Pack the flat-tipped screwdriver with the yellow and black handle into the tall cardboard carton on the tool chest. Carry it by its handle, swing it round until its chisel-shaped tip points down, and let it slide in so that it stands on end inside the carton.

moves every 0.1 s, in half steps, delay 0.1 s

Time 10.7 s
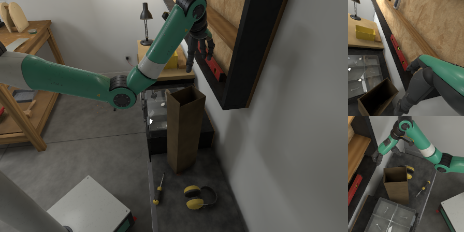C543 R527594435500600500558500582119t521486652i530630654m506630655

hold
R497508492502502500500t500506501i500494501m500494500
R492520477508504501500t500511501i500489501m500488500
R488536457516508501500t500511501i500488501m500488500
R484556436522514504500t500512500i500489500m500488500
R481568426528516505500t500512500i500489500m500488500
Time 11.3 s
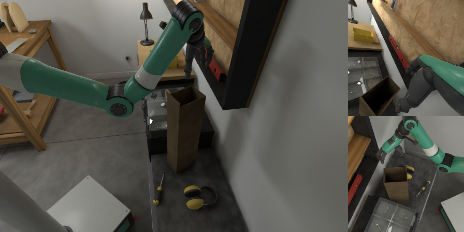C543 R525600428500600508562494578100t522497653i530618655m506619654

R481574424532518505500t500512500i500489500m500488500
R481578426532518505500t500506500i500490500m500489500
R483582428531518507500t500505500i500496500m500495500
R482586434531518507500t500504500i500496500m500496500
R480590438530518505500
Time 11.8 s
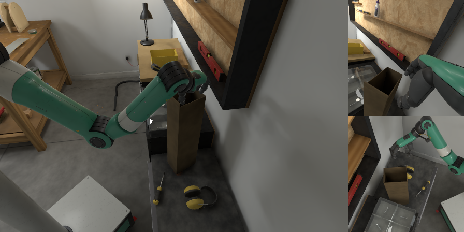C543 R520621409499593537575476562074t522510653i530604655m506604655

R479594444528518505500t500501500
R479598450526518506500t500508500i500494500m500496500
R476598456524516506500t500502500i500499500m500499500
R475600462522516504500t500501500i500501500m500501500
R473600465518516504500t500497500m500502500
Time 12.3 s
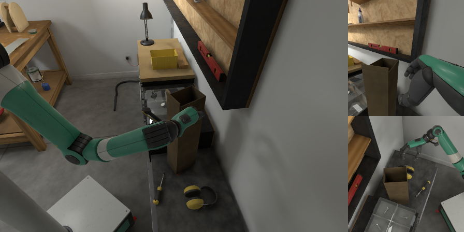C543 R514647396503580559585466541063t522516653i530600655m506601655

R471600467516516505500
R471600469514516505500
R468602473510514505500
R468600475508514505500
R466600477505516507500
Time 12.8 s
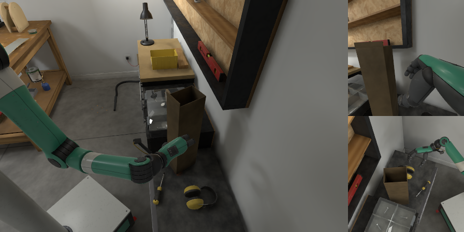C543 R506674388509572569591466523068t521514653i530602655m506602655

R466598479503516506500
R464598479503514506500
R464598479501514506500
R464598481499516508500
R464596481497516508500
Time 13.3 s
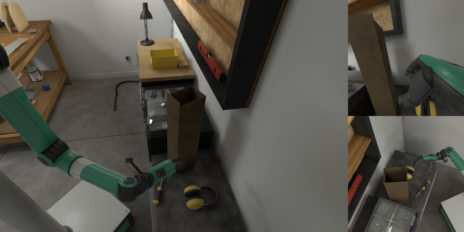C543 R496702382515570570595471509068t521514653i530602655m506602655

R464596481497516508500
R464598481495516508500
R464596481495516510500
R463598483495516510500
R465596483493516509500
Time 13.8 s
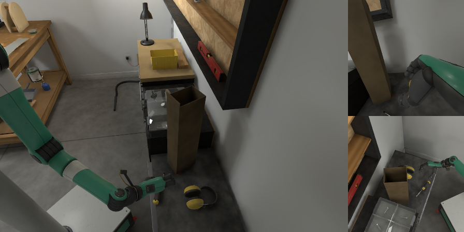C543 R486729376520573566598479494068t521514653i530602655m506602655

R467598483491516509500
R469600485491516509500
R477594490493514507500
R484586495493510505500
R490568501495506506500
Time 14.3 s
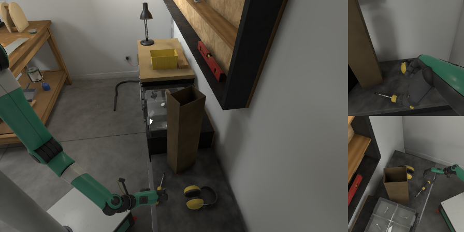C543 R479756372523578559597485482068t521514653i530602655m506602655

R496546504496504504500
R500524502
hold
R502500500
hold
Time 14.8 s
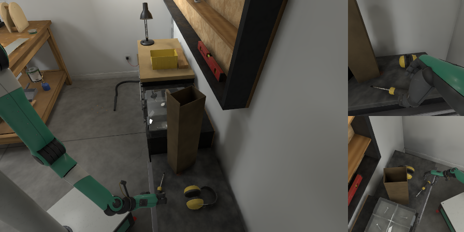C543 R478765372523579557597487480068t521514653i530602655m506602655

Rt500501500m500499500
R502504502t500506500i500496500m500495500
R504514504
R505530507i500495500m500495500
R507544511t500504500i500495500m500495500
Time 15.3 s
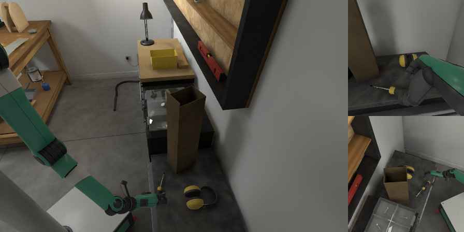C543 R479767373523579556597487480060t522519653i530599655m506598655

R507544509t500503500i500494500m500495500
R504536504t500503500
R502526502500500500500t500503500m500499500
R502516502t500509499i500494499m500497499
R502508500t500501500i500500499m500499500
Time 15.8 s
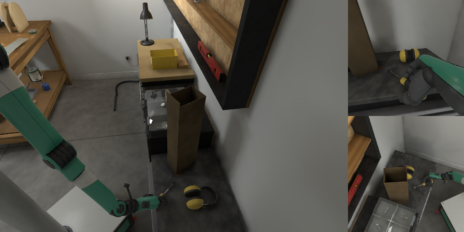C543 R480777374523579557597486480050t522523653i530592655m506593655

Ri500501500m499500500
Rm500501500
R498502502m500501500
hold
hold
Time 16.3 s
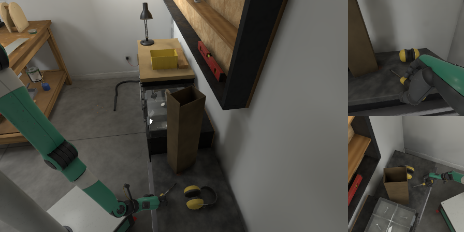C543 R480778374523579557597486480049t522524653i530593655m506593654

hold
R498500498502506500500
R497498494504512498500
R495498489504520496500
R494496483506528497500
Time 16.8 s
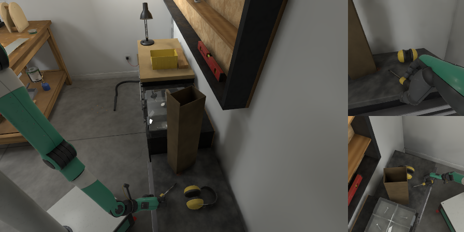C543 R480777373528578557595486473049t522524653i530593655m506593654

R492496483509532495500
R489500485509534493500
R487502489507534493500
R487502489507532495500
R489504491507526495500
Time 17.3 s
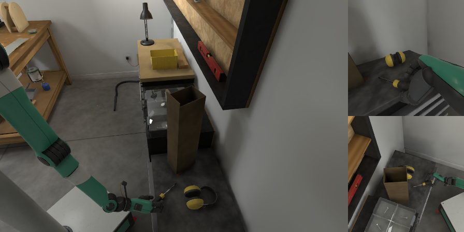C543 R478777369548572551582484445049t522524653i530593655m506593654

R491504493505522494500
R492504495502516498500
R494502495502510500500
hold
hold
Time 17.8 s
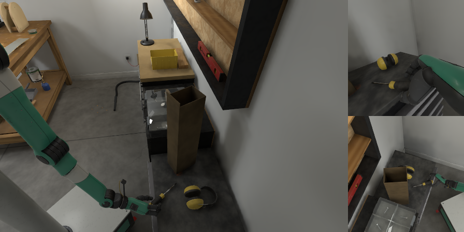C543 R476778367557569545572485432049t522524653i530593655m506593654

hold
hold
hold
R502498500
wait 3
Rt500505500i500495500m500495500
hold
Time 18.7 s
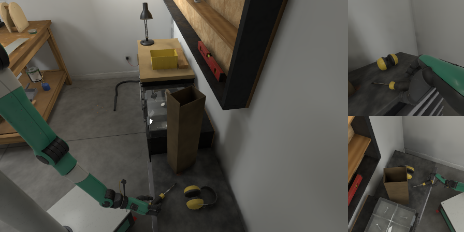C543 R477778367557569545572485433049t522524653i530593655m506593654

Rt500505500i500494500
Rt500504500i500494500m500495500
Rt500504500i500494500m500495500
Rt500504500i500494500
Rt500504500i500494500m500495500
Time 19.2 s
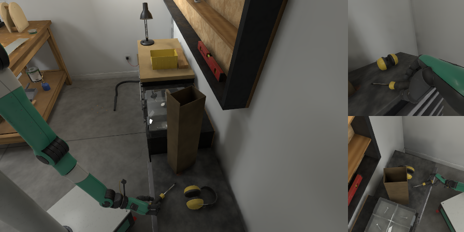C543 R477778367557569545572485433033t522531653i530583655m506584654

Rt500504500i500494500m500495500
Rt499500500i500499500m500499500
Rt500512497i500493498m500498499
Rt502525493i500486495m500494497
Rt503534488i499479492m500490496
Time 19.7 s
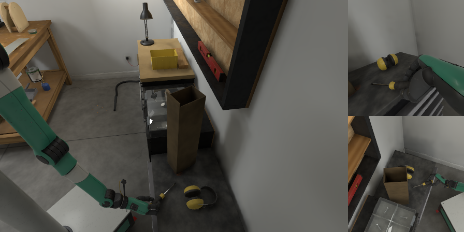C543 R477778367557569545572485432027t522533653i530579655m506582655

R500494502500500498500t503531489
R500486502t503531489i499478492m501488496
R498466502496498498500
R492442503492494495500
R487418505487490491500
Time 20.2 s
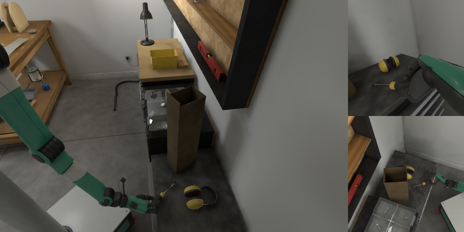C543 R476772367557569545573482434024t522535653i529579655m506582654

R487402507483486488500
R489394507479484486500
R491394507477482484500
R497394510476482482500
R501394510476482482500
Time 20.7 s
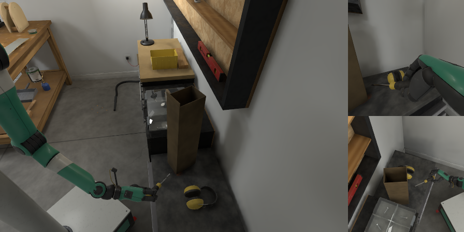C543 R473745369559571539578462450024t522536653i529579655m506582654

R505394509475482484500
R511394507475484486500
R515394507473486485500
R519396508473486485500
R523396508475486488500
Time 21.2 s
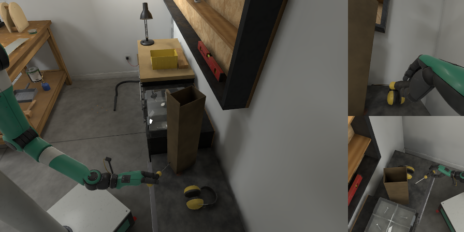C543 R476716371563572529577442475024t522536653i529579655m506582654

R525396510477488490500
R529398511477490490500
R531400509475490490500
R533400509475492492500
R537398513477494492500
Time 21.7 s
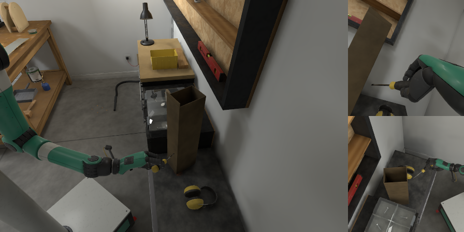C543 R484688373567572518573432498024t522536653i529579655m506582654

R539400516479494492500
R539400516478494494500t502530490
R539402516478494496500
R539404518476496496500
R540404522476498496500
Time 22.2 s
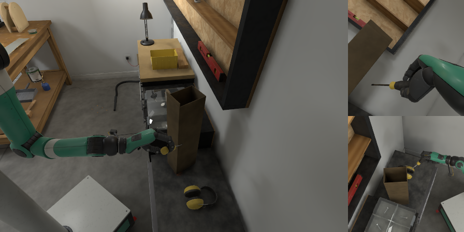C543 R495660376570571505570430518024t522535653i529579655m506582654

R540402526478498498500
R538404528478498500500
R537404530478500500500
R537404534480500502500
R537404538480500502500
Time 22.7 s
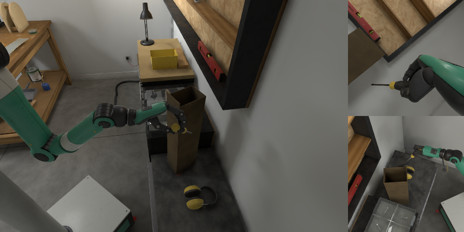C543 R506634383570571490569436533024t522535653i529579655m506582654

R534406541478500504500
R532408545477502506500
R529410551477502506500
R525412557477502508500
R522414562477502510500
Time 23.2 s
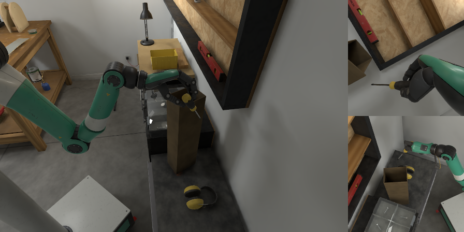C543 R514609395566570473573448545024t522535653i529579655m506582654

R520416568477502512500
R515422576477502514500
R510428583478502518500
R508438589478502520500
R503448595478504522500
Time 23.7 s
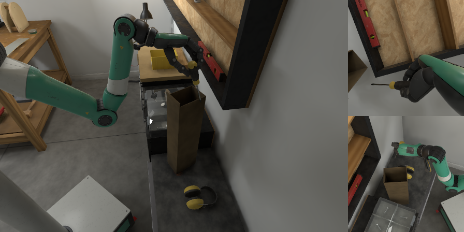C543 R518588415555571456580470552024t522535653i529579655m506582654

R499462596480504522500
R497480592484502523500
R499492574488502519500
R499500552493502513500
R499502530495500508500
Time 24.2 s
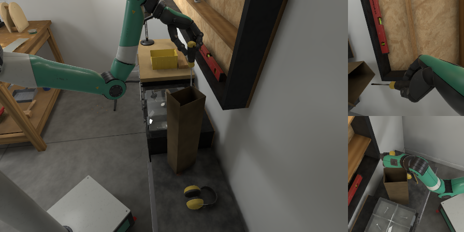C543 R517581439537572442586497552024t522535653i529579655m506582655

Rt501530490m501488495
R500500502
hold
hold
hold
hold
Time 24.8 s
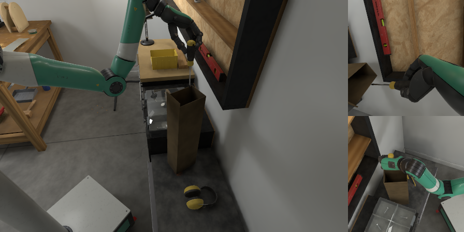C543 R517582440537572442585498552024t522535653i529579655m506581654

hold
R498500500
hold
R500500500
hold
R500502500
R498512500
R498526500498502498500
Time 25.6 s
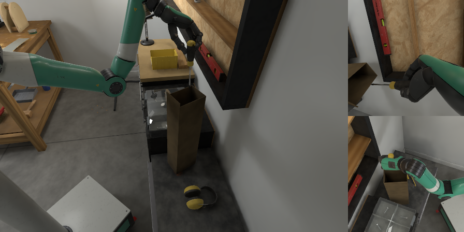C543 R517582440537572442585498552024t522535653i529579655m506581654

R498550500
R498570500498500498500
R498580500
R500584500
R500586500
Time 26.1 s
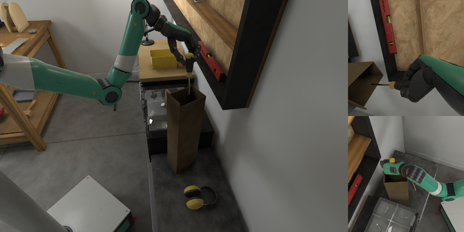C543 R517597440538571441586498551024t522535653i529579655m506581654

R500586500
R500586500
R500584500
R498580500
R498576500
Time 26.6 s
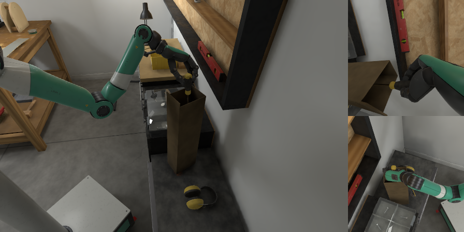C543 R517621440538571441586498551024t522535653i529579655m506581654

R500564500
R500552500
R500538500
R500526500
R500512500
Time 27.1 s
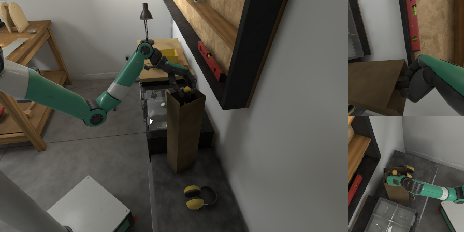C543 R517638440538571440586498551024t522535653i529579655m506581654

hold
hold
Rt500523493i500484495m500490496
Rt500508499i500494499m500497499
Rt500499500i500501500m500501500
Rt500499500
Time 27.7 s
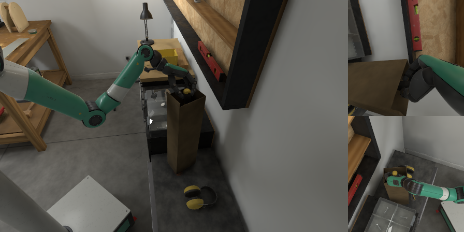C543 R517639440538571441586498551026t522534653i530579655m506582654

Rt500499500i500502500m500502500
Rt500499500i500502500m500502500
Rt500495500i500507500m500506500
Rt500490500i500512500m500511500
Rt500490500i500512500
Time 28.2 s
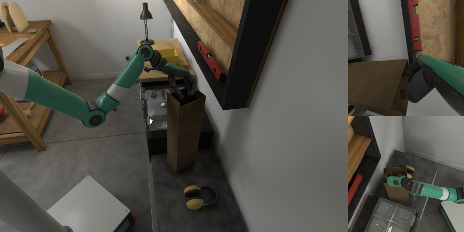C543 R517639440538571441586498551035t522530653i530584655m506587655

hold
hold
hold
R500498500
R498486502
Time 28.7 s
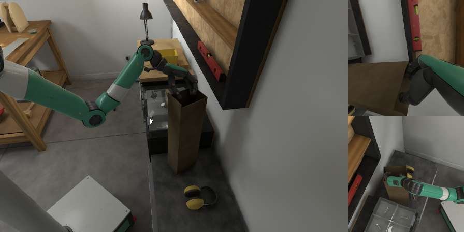C543 R517639440538571441586498551053t522522653i530594655m506595655

R496470504
R490448503
R480432500
R465428491
R453432482
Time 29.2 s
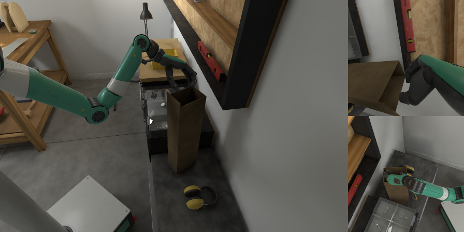C543 R512625440538571441586497552053t522522653i530594655m506595655

R450450477
R452470475
R462488478
R475496484
R489498493
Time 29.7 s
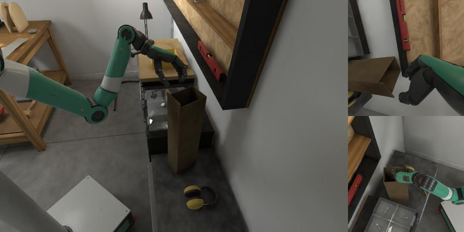C543 R501617434538571441585497552053t522522653i530594655m506595655

hold
R500500500
hold
hold
hold
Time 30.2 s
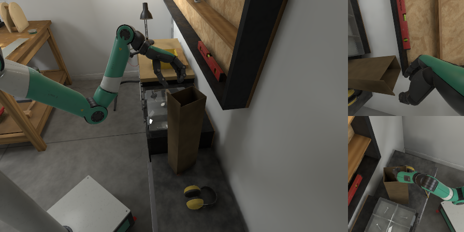C543 R500617434538571441586498552053t522522653i530594655m506595655

hold
hold
hold
hold
hold
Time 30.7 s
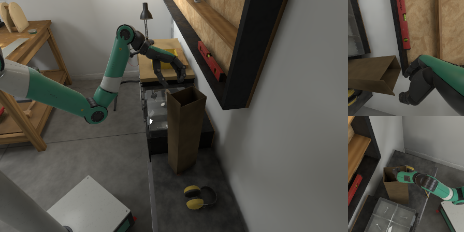C543 R500617434538571441586498551053t522522653i530594655m506595655

done
